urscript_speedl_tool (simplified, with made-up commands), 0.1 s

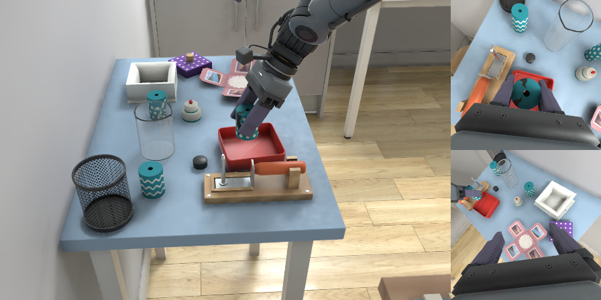R -14 374 1119, -27 81 -53, -80 12 59, 94. L 33 510 745, -50 86 -14, -27 0 96, 47. Base. Camera 612, 0 62 79, 100 1 0

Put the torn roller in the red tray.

right: speedl(in_tool([0.000, 0.000, 0.000, 0.00, 0.00, 0.00]), a=5)
right: rq_move(0)
left: speedl(in_tool([-0.067, 0.058, 0.008, -0.08, -0.01, 0.07]), a=5)
left: rq_move(139)
set_base([0.000, 0.000, 0.00])
